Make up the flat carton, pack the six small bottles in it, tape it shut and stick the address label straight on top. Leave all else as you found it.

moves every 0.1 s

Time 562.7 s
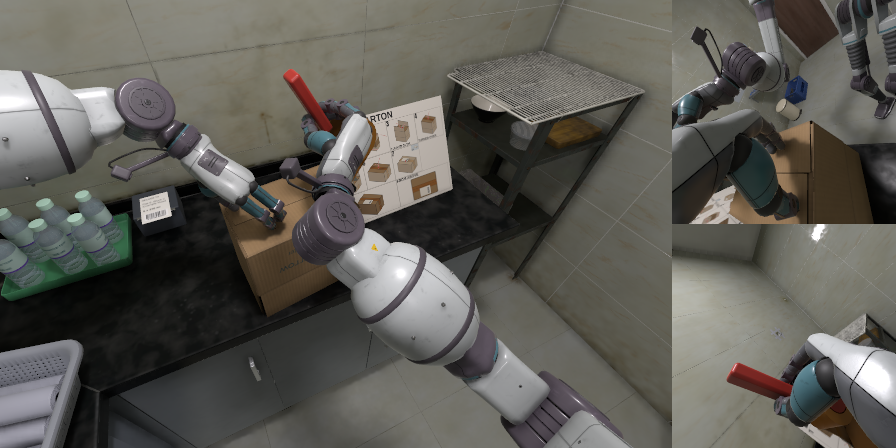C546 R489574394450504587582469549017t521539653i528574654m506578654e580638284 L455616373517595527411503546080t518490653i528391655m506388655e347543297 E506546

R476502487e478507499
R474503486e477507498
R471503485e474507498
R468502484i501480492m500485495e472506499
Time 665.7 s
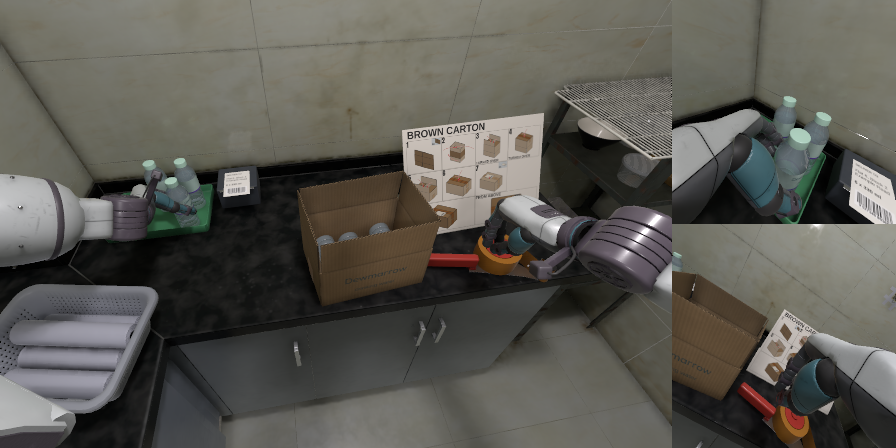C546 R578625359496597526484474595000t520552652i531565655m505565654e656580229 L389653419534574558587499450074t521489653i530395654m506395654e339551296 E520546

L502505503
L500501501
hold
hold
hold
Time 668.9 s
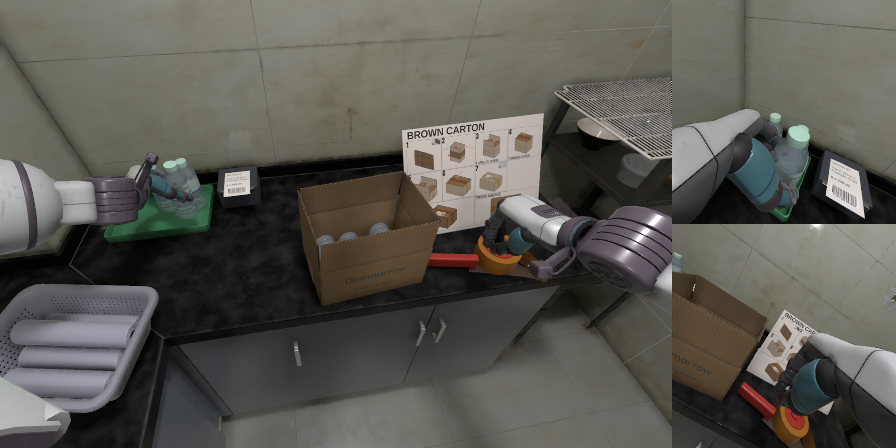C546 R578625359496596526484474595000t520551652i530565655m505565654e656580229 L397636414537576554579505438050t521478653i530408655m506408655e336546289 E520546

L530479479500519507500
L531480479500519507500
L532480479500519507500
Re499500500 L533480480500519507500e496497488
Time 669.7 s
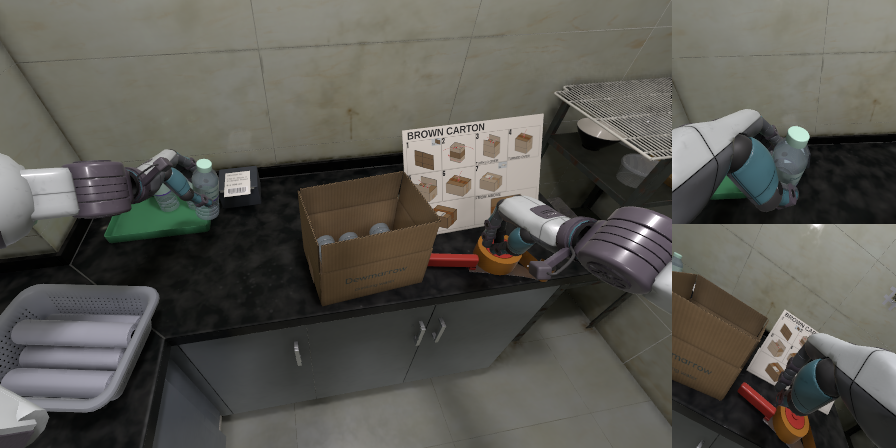C546 R578625359496596526484474595000t520552652i530566655m506565654e656580229 L423621398542585533536518408050t521478653i530408655m506408655e332541280 E520546

L534480485500519507500
L534480487500519507500
L534480488500519507500
L535480488500519507500
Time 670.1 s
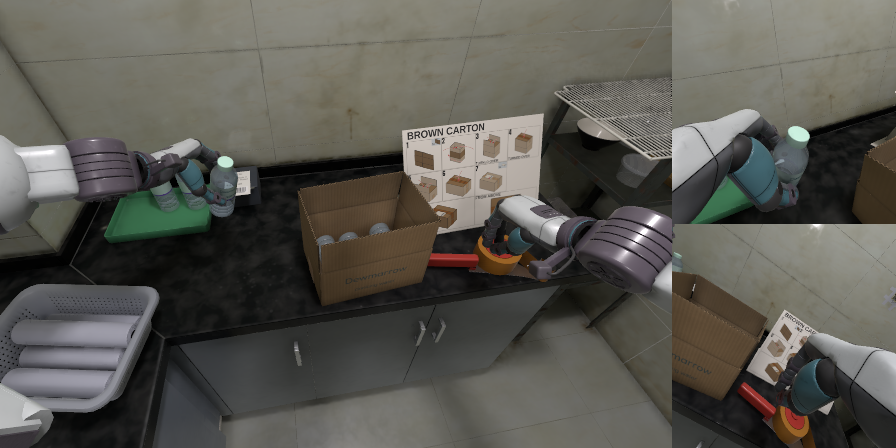C546 R578625359496596526484474595000t520552652i530566655m505565654e656580229 L436614393540589522509520402050t521478653i530408655m506408655e332541282 E520546

L536481488500519507500
L536480489500519507500
L535480491500519508500
L536480492500519508500
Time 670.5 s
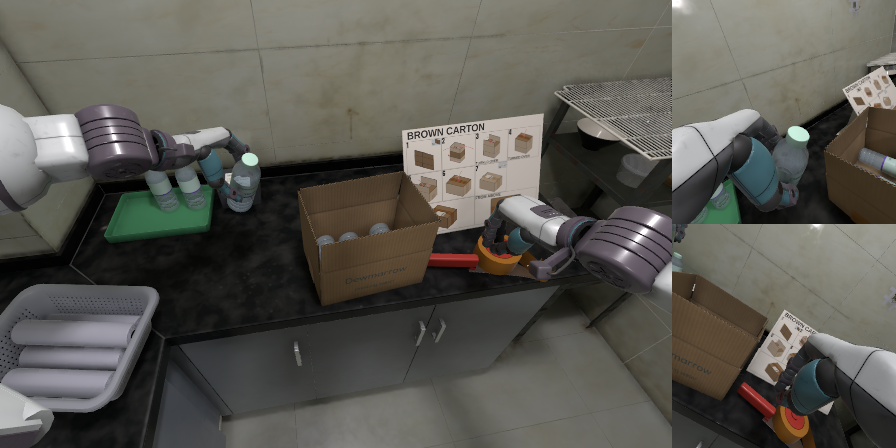C546 R578625359496596526484474595000t520552652i530566655m505565654e656580229 L449608389535593513485520403050t521478653i530408655m506408655e335542287 E520546

L537481493500518508500t503485498i499510498
L538480494500518507500
L538480495500519507500
L537480495500519507500e519503533
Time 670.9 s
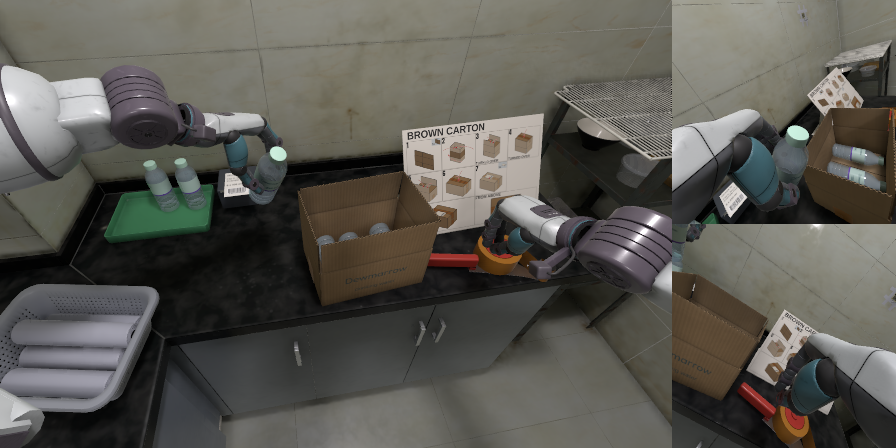C546 R578625359496596526484474595000t520552652i530566655m505565654e656580229 L465600386526596504456516412050t523478653i530408655m506409655e340545298 E520546

L537481495500518508500
L538482497500518508500
L539485497499519508500
L539488500500519507500t500485497
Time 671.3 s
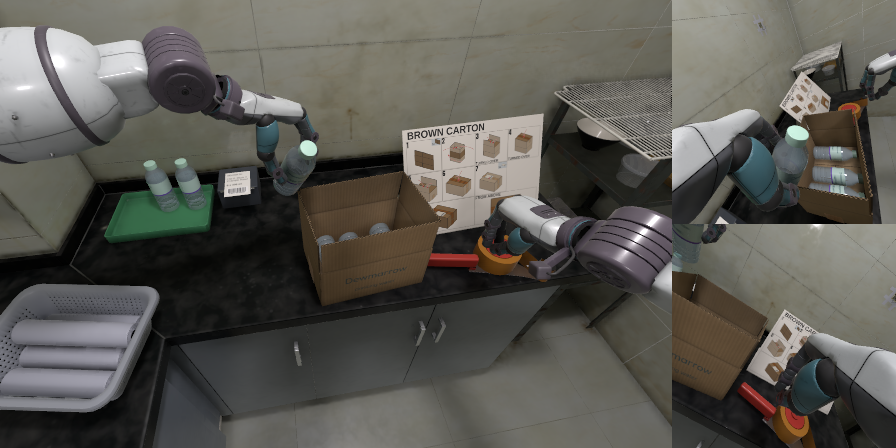C546 R578625359496596526484474595000t520552652i530566655m505565654e656580229 L480593384515599498433509426050t523478654i530408655m506409655e349546313 E520546

L540490500500518507500
L540496501500518508500
L540499501500518508500
L540503502500518508500e540500537
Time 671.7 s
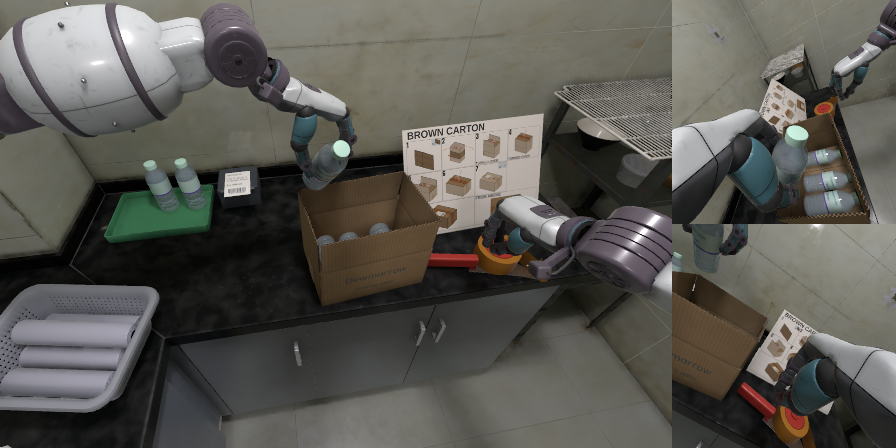C546 R578625359496596526484474595000t520552652i530566655m505565654e656580229 L493592384505600496418502443050t523478653i530408655m506409655e363548329 E520546

L541504503500518507500e543499536
L541506504500518507500e545500534
L539510504500517507500e544503531
L531509504501513506500
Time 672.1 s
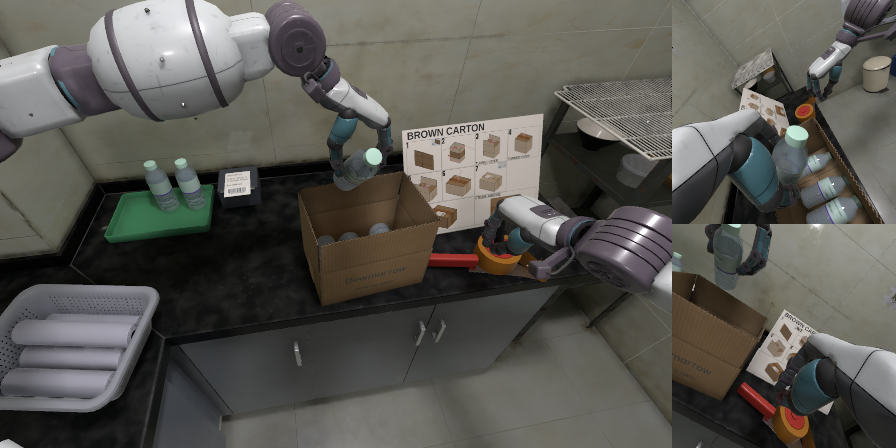C546 R578625360496596526484474595000t520552652i530566655m505565654e656580229 L509596386494600496407493465050t523478653i530408655m506409655e381548342 E520546

L521508503501509504500
L510503501t499485498
L502500500500502500500
hold
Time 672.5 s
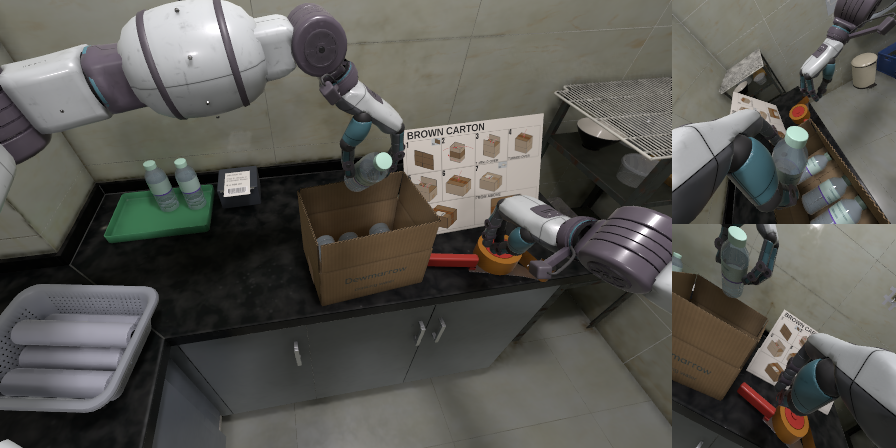C546 R578625359496596526484474595000t520552652i530566655m505565654e656580229 L514598387490599497404490473050t522478653i530408655m506409655e387549346 E520546

L499499500
hold
L503505500
L506515501501500498500
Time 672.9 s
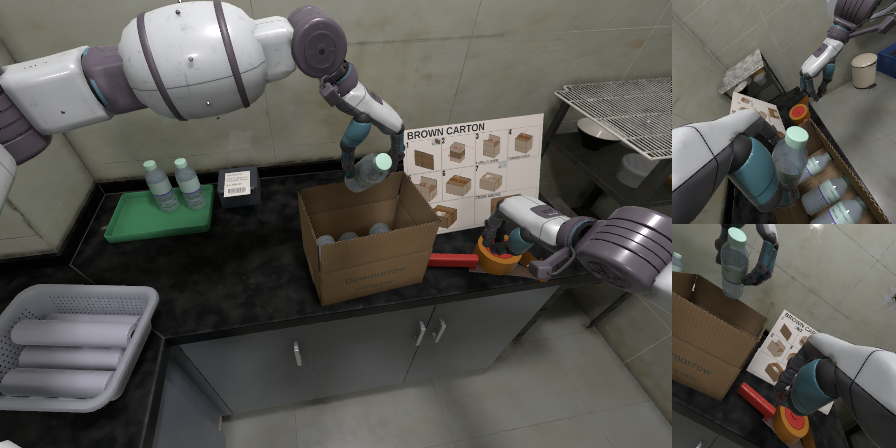C546 R578625359496596526484474595000t520552652i530566655m505565654e656580229 L515599387491600497404490473050t521478653i530408655m506409655e387549346 E520546

L510529502501500496500
L513542504502500494500e502520499
L515549504502500493500e504523499
L515552504502500494500e504525499
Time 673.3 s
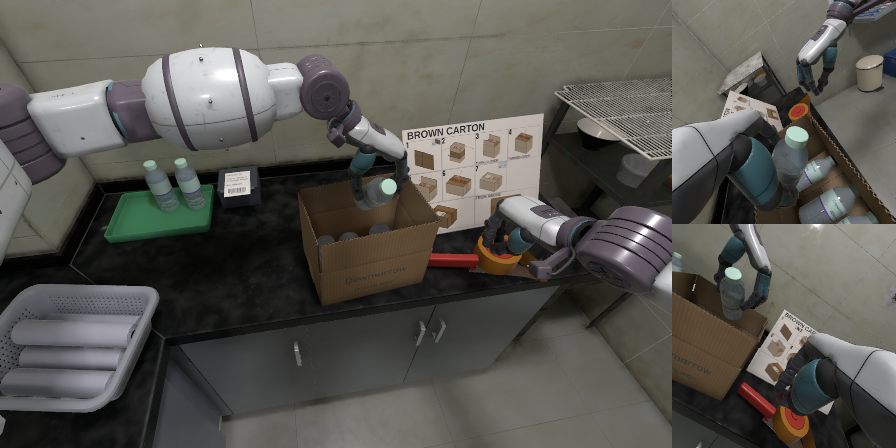C546 R578625359496596526484474595000t520552652i530566655m506565654e656580229 L521616388498600499404498473050t521478653i530408655m506409655e389556346 E520546

L512552502502500495500e505526498
L507554501e505525497
L503551500501500498500e504522497
L500548500e504520497
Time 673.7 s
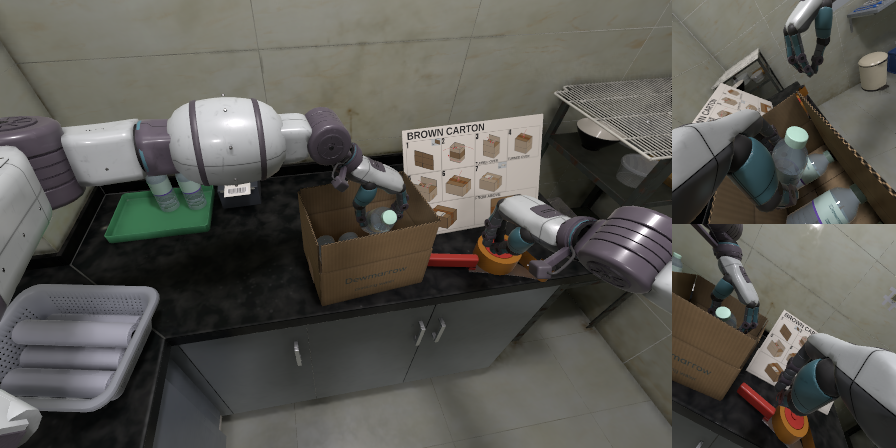C546 R578625360496596526484474595000t520552652i530566655m505565654e656580229 L523637389502600500404501473050t521478653i530408655m506409655e391566346 E520546

L500541499e503518498
L500531500e503513498
L500527499e504511499
L500524500
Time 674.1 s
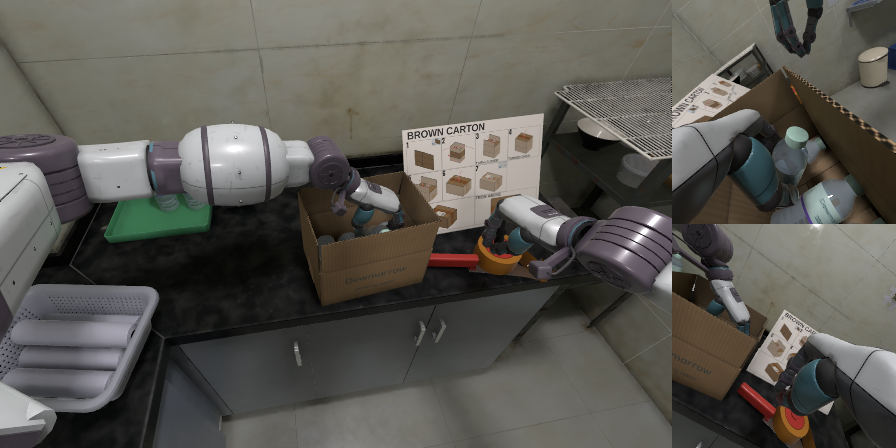C546 R578625359496596526484474595000t520552652i530566655m505565654e656580229 L523649389502600500404502473050t521478653i530408655m506409655e393572345 E520546

L500522500
L500518500
L500511499
L499508500
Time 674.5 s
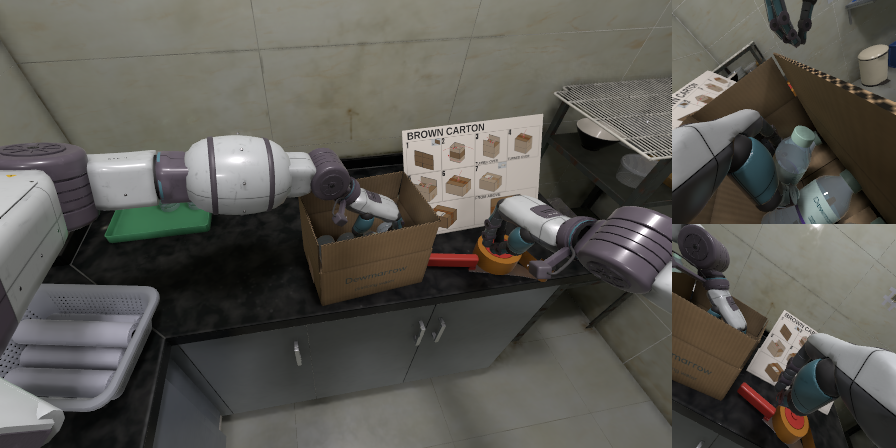C546 R578625360496596526484474595000t520552652i530566655m505565654e656580230 L524656389502600500404502473050t522478653i530408655m506409654e394575345 E520546

hold
hold
hold
L500499500
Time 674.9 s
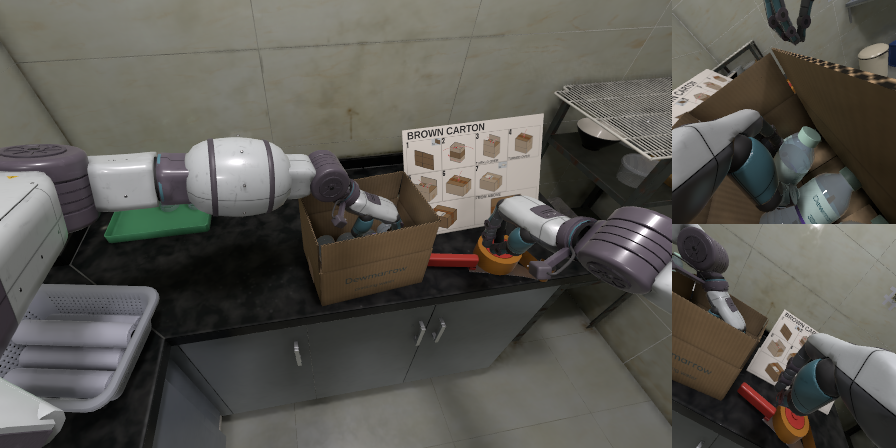C546 R578625359496596526484474595000t520552652i530566655m505565654e656580229 L523657389502600500404502473050t522479653i530408655m506409654e394576344 E520546

hold
hold
hold
L500499500500500500500
hold
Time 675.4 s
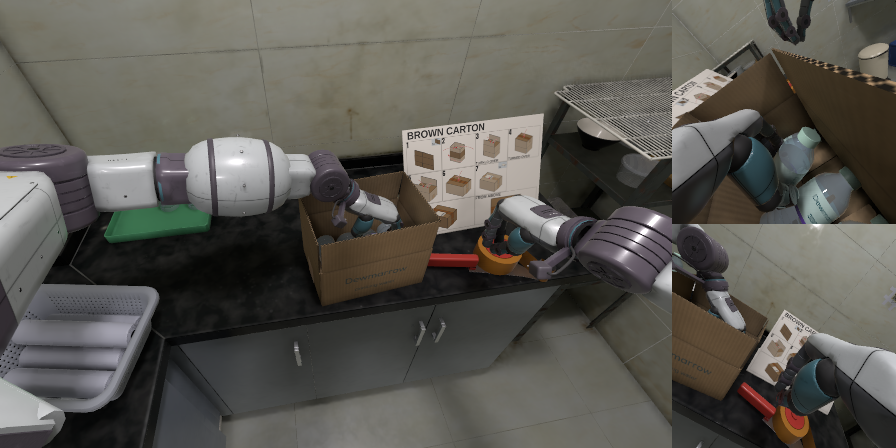C546 R578625359496596526484474595000t520552652i530566655m505565654e656580229 L523657389502600500404502473050t521479653i530408655m506409654e394576344 E520546

hold
hold
Lt501485498i500508499
L500500500t500493499i500504499m500502499
Lt500501500i500501500m500501500
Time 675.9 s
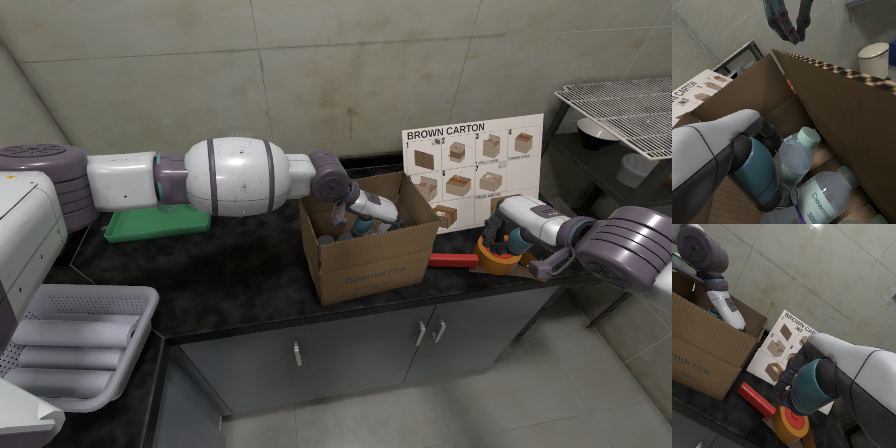C546 R578625359496596526484474595000t520552652i530566655m505565654e656580229 L523657389501600501404502473051t521479653i530408655m506408654e394576344 E520546

Li500499500m500499500
L500500500
Lt500501500i500499500m500498500
Lt500502500i500496500m500496500
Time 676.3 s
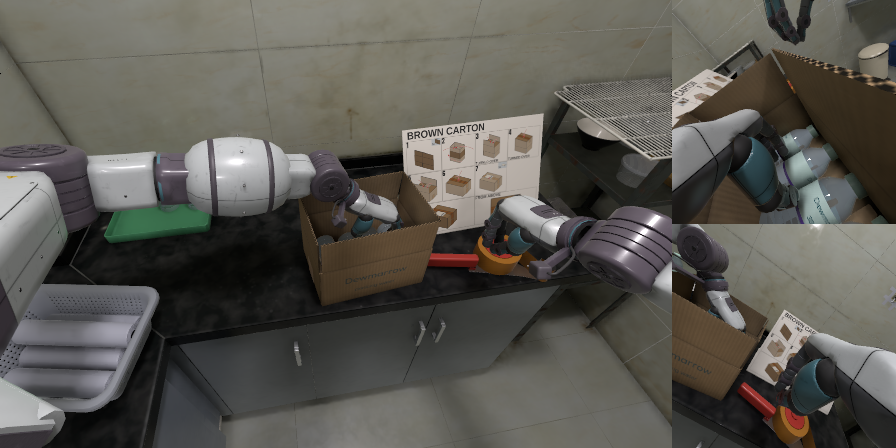C546 R578625359496596526484474595000t520552652i530566655m506565654e656580229 L523657389502600500404502473053t521480653i530407655m506407654e394576345 E520546

Lt500504500i500494500m500493500
Lt500503500
hold
hold
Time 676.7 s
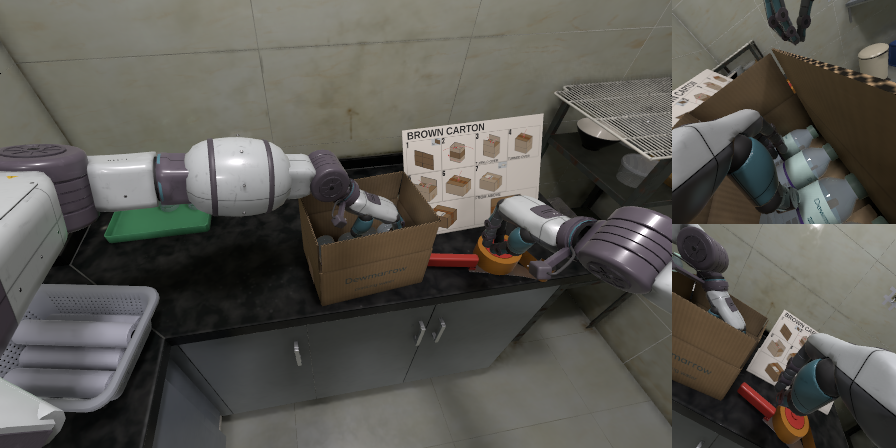C546 R578625359496596526484474595000t520552652i530566655m505565654e656580229 L523657389502600500404502473062t521483653i530401655m506401654e394576345 E520546

hold
hold
hold
L500492500
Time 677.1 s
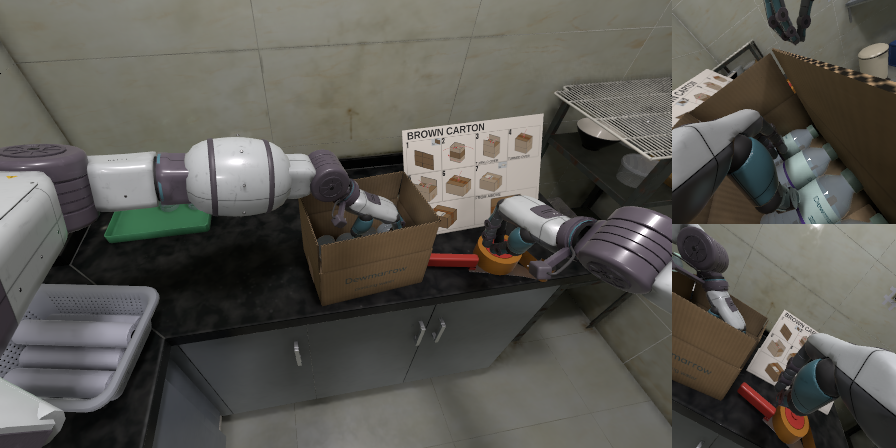C546 R578625359496596526484474595000t520552652i530566655m505565654e656580229 L523657389502600500404502473062t521483653i530401655m506400654e394576345 E520546

L500481500
L500463501
L498451501
L496442501e491474502
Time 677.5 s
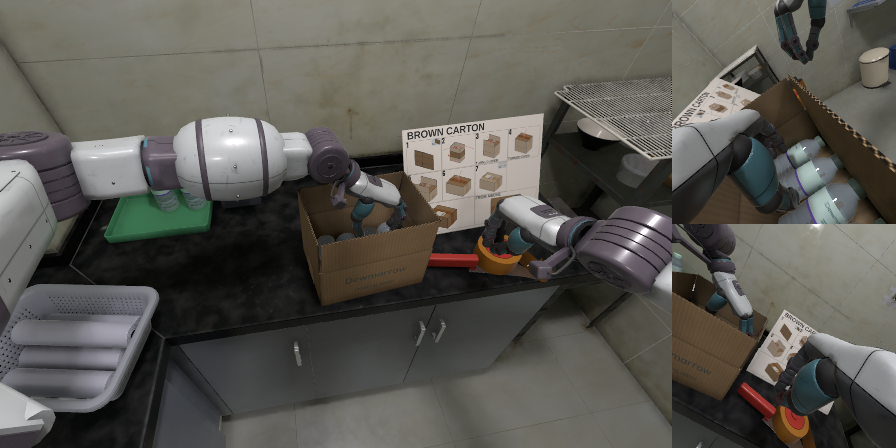C546 R578625359496596526484474595000t520552652i530566655m505565654e656580229 L523644389502600501404502473062t521483653i530401655m506400654e392571345 E520546

L494441499e490472502
L492441498e489473500
L489444498e488476498
L483450501499497499500
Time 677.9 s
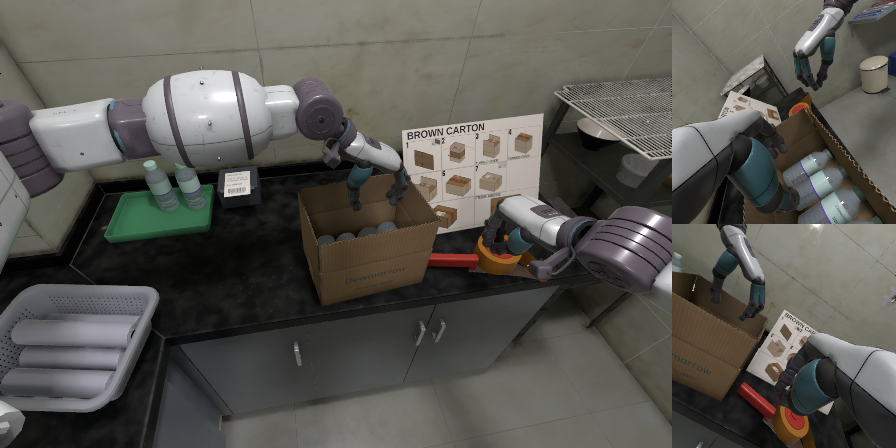C546 R578625359496596526484474595000t520552652i530566655m505565654e656580229 L520621389502600501404502473062t521483653i530401655m506400654e387561345 E520546

L474462505498493498500
L464476510498488495500
L457484514498484493500
L452491515498481492500
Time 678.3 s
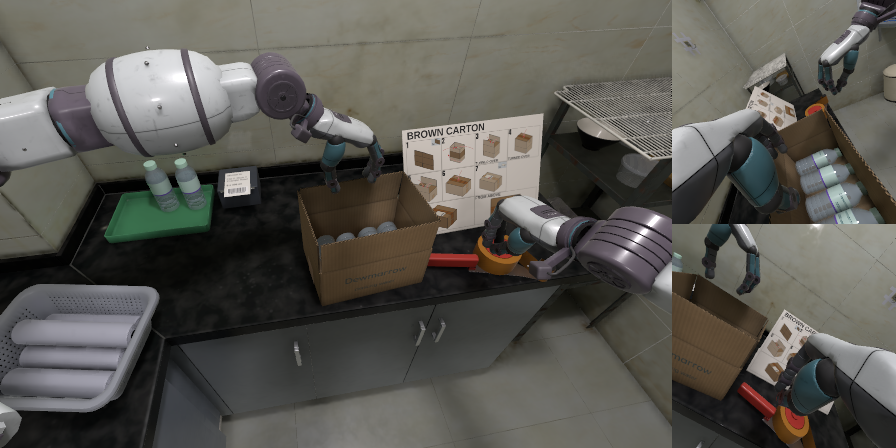C546 R578625359496596526484474595000t520552652i530566655m505565654e656580229 L505609393509600500411508456063t521483653i530401655m506400654e375556337 E520546

L451493515498481492500e459492468
L451494515499481492500e462491467
L452496515499481492500e464491466
L452500513499481492500
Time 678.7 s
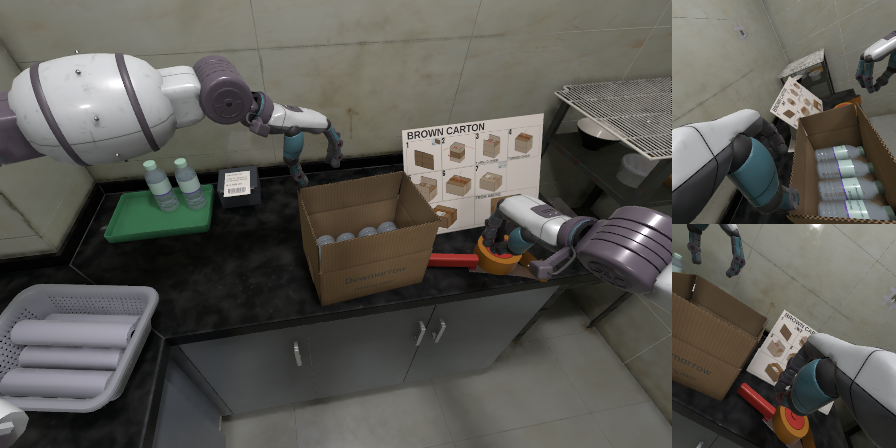C546 R578625359496596526484474595000t520552652i530566655m505565654e656580229 L488606398519598502424516436063t521483653i530401655m506400654e359553324 E520546

L452506513499481492500
L452509513499481493500
L452509513499481493500
L452510512499481492500
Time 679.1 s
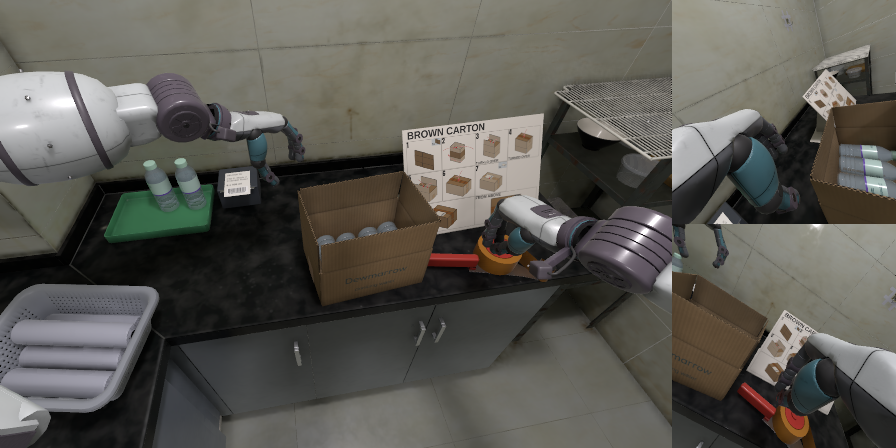C546 R578625359496596526484474595000t520552652i530566655m505565654e656580229 L467609404529595507449522417063t521483653i530401655m506400654e348551311 E520546

L452511511499481492500
L451510511499481492500
L451510511499481492500
L451510511499481492500
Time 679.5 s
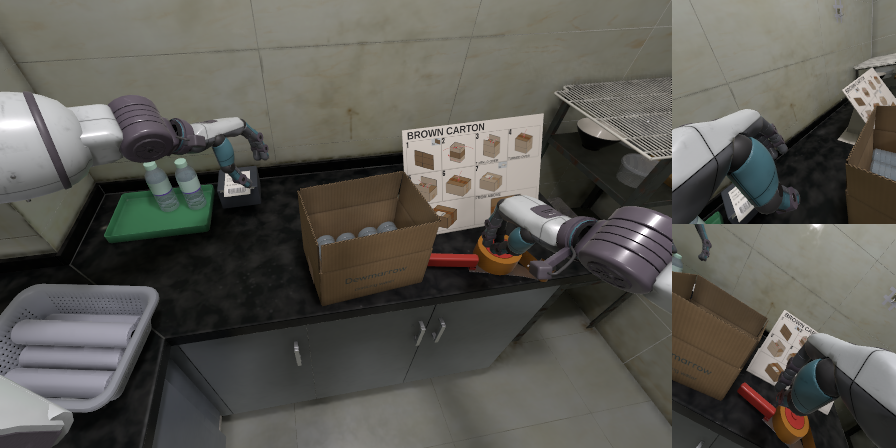C546 R578625359496596526484474595000t520552652i530566655m505565654e656580229 L448613409538592514475525406063t521483653i530401655m506400654e340548299 E520546

L452510510499481493500
L453509510499481493500
L453510509499481493500
L452510509499481492500
